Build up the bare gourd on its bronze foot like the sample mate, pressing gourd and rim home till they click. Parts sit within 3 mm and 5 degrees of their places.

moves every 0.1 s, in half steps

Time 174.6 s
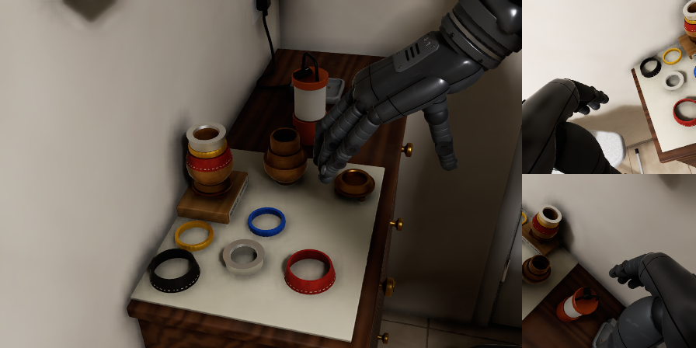C537 R537580473500600500400500509096t515488623i521606624m504606625r487607622l472604602e595565535 L528588368500600500600500491096t515512623i521394624m504394625r487393622l472396602e582580305

R503498501 L503498501m500501500r500501500
L498502513500504500500t500494501i500506501m500506500r500506500l500504502
L493510532500508500500t500489501i500511501m500512500r500512500l500509504
L485520557500512500500t500488501i500512501m500512500r500512500
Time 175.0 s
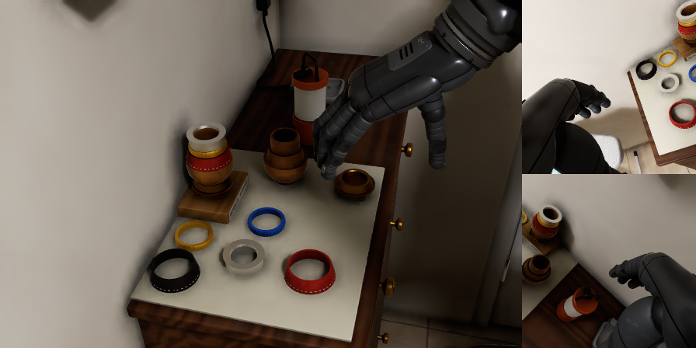C537 R537580473500600500400500509096t515488623i521606624m504606625r487607622l472604602e595565535 L527589372500600500599500488085t515504624i521404626m504403625r488402622l472402605e581579306

L479530578500512500500t500487500i500512500m500512500r500512500
L473534594500514500500t500498500i500501500m500501500r500506500l501505503
L473538599500514500500t500489500i500505500m500503500r500506500l501507503e454480548
L473538599501514502500t500497500i500502500m500503500r500502500l500507503e456480552
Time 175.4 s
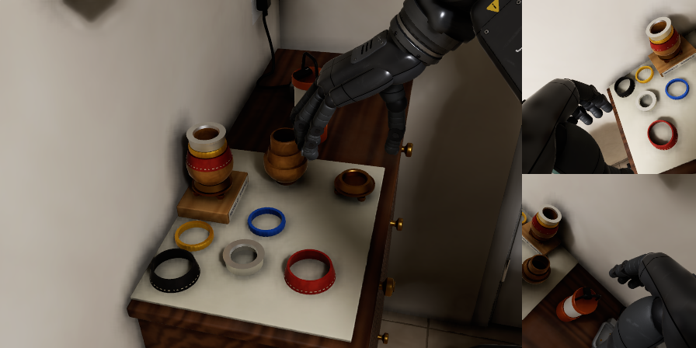C537 R537580473500600500400500509096t515488623i521606624m504606625r487607622l472604602e595565535 L522595387501600500598499480072t515496625i521409626m504408625r488411622l473408608e572576314

L474538596501512502500t500496500i500504500m500505500r500503500l500504501e453484557
L474538598501512502500t500499500i500500499m500501500e448490562
L474538596500512500500t501484499i500507500m500503500e451492564
L474540596502514499500t499500500i500502500e452496568
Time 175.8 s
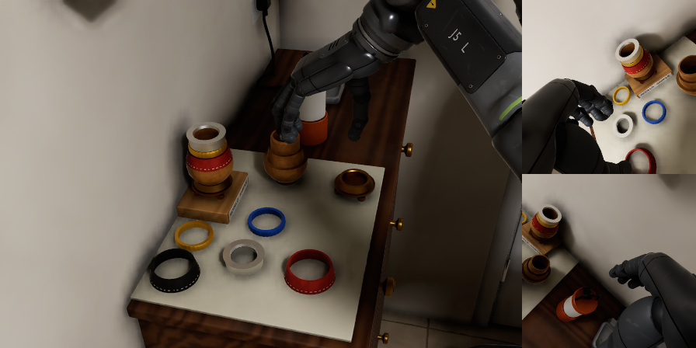C537 R537580473500600500400500509096t515488623i521606624m504606625r487607622l472604602e595565535 L516604409501600499596499470055t516484624i521416625m504413625r488414622l472412609e562574326

R502498499 L474540596503514501500t500504500e455500569
L474542596501514502500
L473542594501512502500t500503500
L475542594501512502500
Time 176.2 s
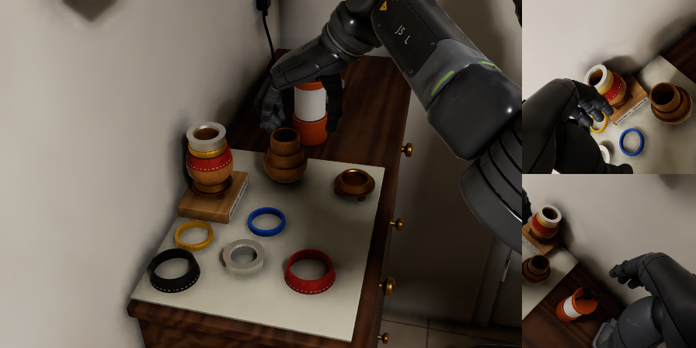C537 R537580473500600500400500509096t515488623i521606624m504606625r487607622l472604602e595565535 L511612426500600499593499463061t515491625i521415625m504415625r488414622l472412609e553574341

L476544591503514501500
L477544587501514502500e468516573
L479544578500514500500e473518567
L484538562501512502500
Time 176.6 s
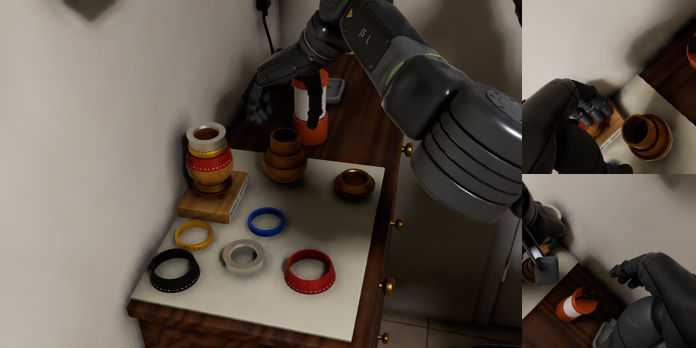C537 R537580474500600500400500509096t515488623i521606624m504606625r487607622l472604602e595565535 L505622446500600499588499453062t515491625i521415625m504415625r488414622l472412609e546578355

L490536541503510501500
L496522520
L497508505
L501498497500500500500
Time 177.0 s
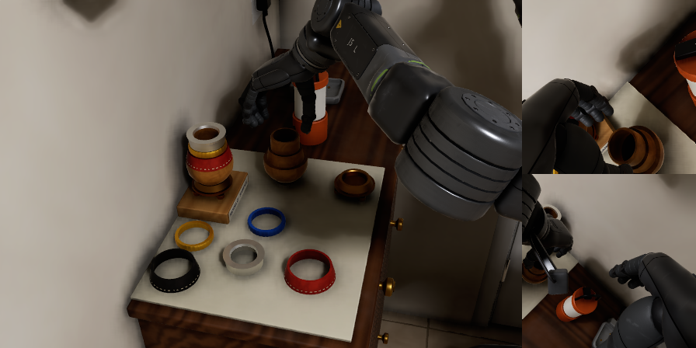C537 R537580474500600500400500509096t515488623i521606624m504606625r487607622l472604602e595565535 L504626450500600500587500450062t515491625i521415625m504415625r488414622l472412609e544581360

L503498497
hold
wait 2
L503496495
hold
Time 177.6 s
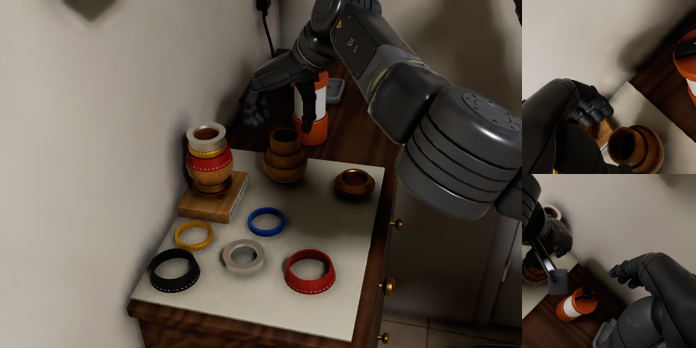C537 R537580474500600500400500509096t515488623i521606624m504606625r487607622l472604602e595565535 L504626450500600500587500450062t515491625i521415625m504415625r488414622l472412609e544581360

hold
hold
L501512497
L501528497
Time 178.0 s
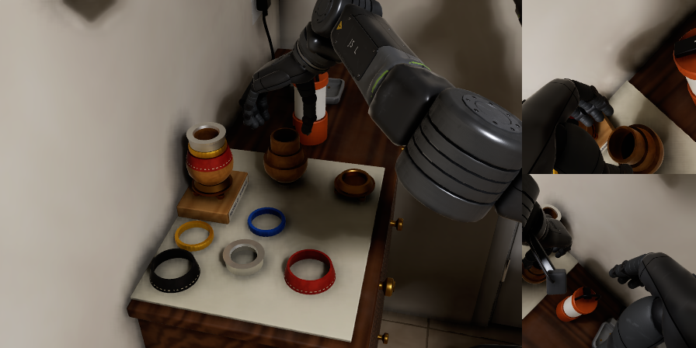C537 R537580474500600500400500509096t515488623i521606624m504606625r487607622l472604602e595565535 L504628449500600500587500450062t515491625i521415625m504415625r488414622l472412609e544581360

L503538497
L503534497
L501524497
L502516499
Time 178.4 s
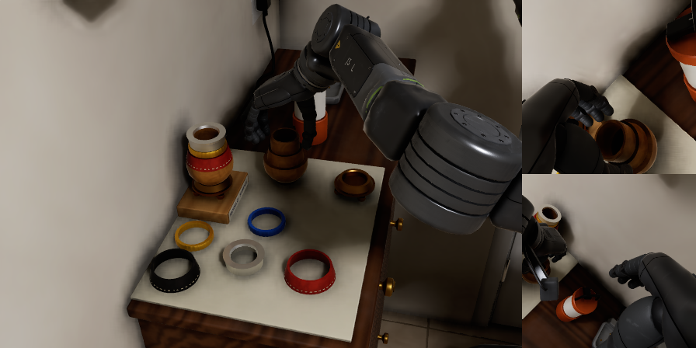C537 R537580474500600500400500509096t515488623i521606624m504606625r487607622l472604602e595565535 L504634449500600500587500450062t515491625i521415625m504415625r488414622l472412609e542584359

hold
hold
L501498497
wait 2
Lt500496500i500505500m500505500r500505500l500506500
hold
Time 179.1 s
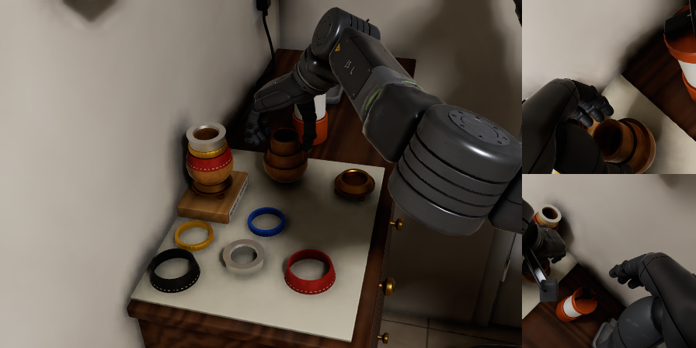C537 R537580474500600500400500509096t515488623i521606624m504606625r487607622l472604602e595565535 L504635450500600500587500450060t515491625i521416625m504416625r488415622l473414609e542585359

Lt500496500i500505500m500505500r500505500l500505500
Lt500496500i500505500m500505500r500505500l500505500
Lt500496500i500505500m500505500r500505500l500505500
Lt500496500i500505500m500505500r500505500l500505500
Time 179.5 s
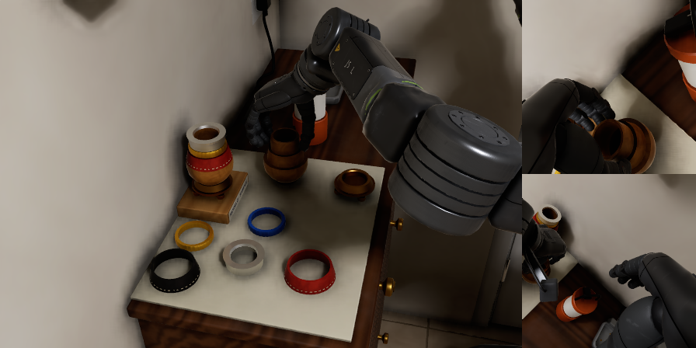C537 R537580474500600500400500509096t515488623i521606624m504606625r487607622l472604602e595565535 L504635450500600500587500450048t515486625i521423625m504423625r488422622l472422609e542585359

Lt500496500i500505500m500505500r500505500l500505500
Lt500496500i500505500m500505500r500505500l500505500
Lt499500500i500501500m500502500r500505500l500505500
Lt500492499i500503499m500501499r500505500
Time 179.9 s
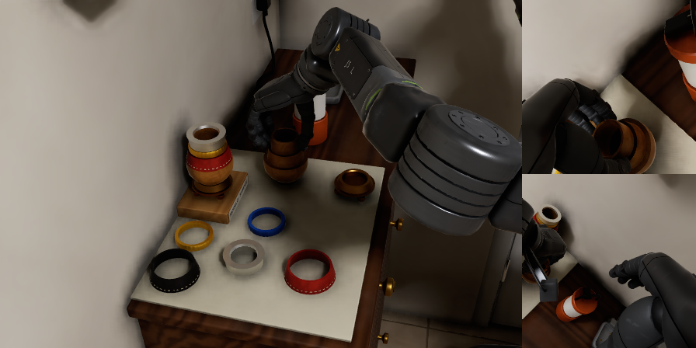C537 R537580474500600500400500509096t515488623i521606624m504606625r487607622l472604602e595565535 L504635450500600500587500450043t515485625i521427626m504427626r488428622l472428609e542585359

Lt501485498i500506499m500502499
Lt502479496i500509498m500504498
L503492497t502482496i500510498m500506498
L503480497t501481496i499513497m500508498r500502500l500502500e505488503
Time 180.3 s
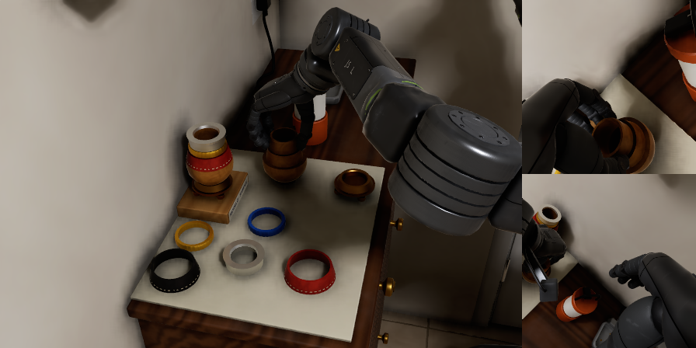C537 R537580474500600500400500509096t515488623i521606624m504606625r487607622l472604602e595565535 L504635449500600500587500450040t515481624i521426625m504426625r488432622l472429609e542585359

L515466493t501482496e511478494
L536458487e516472484
L562452478e521468472
L585454471e526464464
